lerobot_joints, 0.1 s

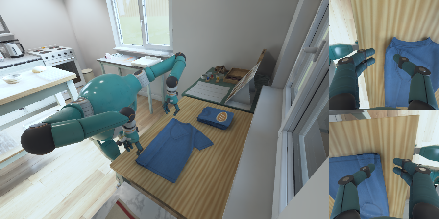R joints 133 78 -95 137 -76 76 86, 358 -167 70, -3 -1 -100, -100 2 3, 40, tips 0 -29 145, 12 28 146, -12 28 147. L joints 128 89 -90 139 -75 80 74, 352 218 76, -5 1 -100, 100 -2 -5, 41, tips 0 30 145, 12 -28 146, -12 -28 146. Torso joints 347. Base. Camera 815 -514 687, -48 68 -56, 83 55 -5
{"right_j1.pos": 132.9, "right_j2.pos": 77.8, "right_j3.pos": -94.9, "right_j4.pos": 137.5, "right_j5.pos": -76.4, "right_j6.pos": 75.6, "right_j7.pos": 85.7, "right_grip.pos": 32, "right_thumb_x.pos": 0.0, "right_thumb_y.pos": -29.1, "right_thumb_z.pos": 145.2, "right_index_x.pos": 11.5, "right_index_y.pos": 28.0, "right_index_z.pos": 146.4, "right_middle_x.pos": -11.5, "right_middle_y.pos": 28.0, "right_middle_z.pos": 146.7, "left_j1.pos": 128.0, "left_j2.pos": 89.0, "left_j3.pos": -90.3, "left_j4.pos": 139.3, "left_j5.pos": -75.1, "left_j6.pos": 79.8, "left_j7.pos": 74.5, "left_grip.pos": 32, "left_thumb_x.pos": 0.0, "left_thumb_y.pos": 29.6, "left_thumb_z.pos": 145.1, "left_index_x.pos": 11.5, "left_index_y.pos": -28.2, "left_index_z.pos": 146.4, "left_middle_x.pos": -11.5, "left_middle_y.pos": -28.1, "left_middle_z.pos": 146.3, "t1.pos": 346.6, "forward.pos": 0.0, "left.pos": 0.0, "turn_left.pos": 0.0}

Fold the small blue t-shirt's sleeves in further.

{"right_j1.pos": 133.9, "right_j2.pos": 78.5, "right_j3.pos": -94.0, "right_j4.pos": 137.3, "right_j5.pos": -75.2, "right_j6.pos": 76.4, "right_j7.pos": 85.1, "right_grip.pos": 32, "right_thumb_x.pos": 0.0, "right_thumb_y.pos": -28.8, "right_thumb_z.pos": 145.2, "right_index_x.pos": 11.5, "right_index_y.pos": 27.8, "right_index_z.pos": 146.5, "right_middle_x.pos": -11.5, "right_middle_y.pos": 28.6, "right_middle_z.pos": 146.6, "left_j1.pos": 131.4, "left_j2.pos": 89.1, "left_j3.pos": -92.2, "left_j4.pos": 138.6, "left_j5.pos": -73.2, "left_j6.pos": 80.2, "left_j7.pos": 73.7, "left_grip.pos": 32, "left_thumb_x.pos": 0.0, "left_thumb_y.pos": 30.1, "left_thumb_z.pos": 145.2, "left_index_x.pos": 11.5, "left_index_y.pos": -28.7, "left_index_z.pos": 146.6, "left_middle_x.pos": -11.5, "left_middle_y.pos": -28.0, "left_middle_z.pos": 146.4, "t1.pos": 346.3, "forward.pos": 0.0, "left.pos": 0.1, "turn_left.pos": 0.0}
